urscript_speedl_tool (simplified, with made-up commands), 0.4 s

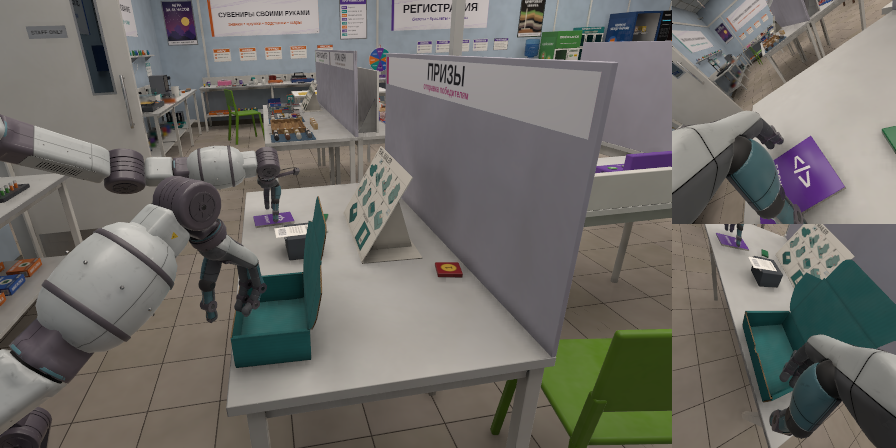R -231 472 704, -17 97 -19, 63 25 74, 50, tips 21 23 153, 30 93 155, 6 93 155. L -262 581 1515, -3 100 0, 26 1 -97, 119, tips 21 14 152, 30 -128 154, 5 -130 154. Base. Camera 1400, -1 39 92, 100 3 0

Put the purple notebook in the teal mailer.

right: speedl(in_tool([0.000, 0.001, 0.000, 0.00, 0.00, 0.00]), a=5)
right: rq_move(147)
right: set_thumb([0.000, 0.000, 0.000])
right: set_index([0.000, 0.000, 0.000])
right: set_middle([0.000, 0.000, 0.000])
left: speedl(in_tool([0.000, -0.001, 0.053, 0.00, 0.00, 0.00]), a=5)
left: rq_move(1)
left: set_thumb([0.000, 0.000, 0.000])
left: set_index([0.000, 0.000, 0.000])
left: set_middle([0.000, 0.000, 0.000])
set_base([0.000, 0.000, 0.000])
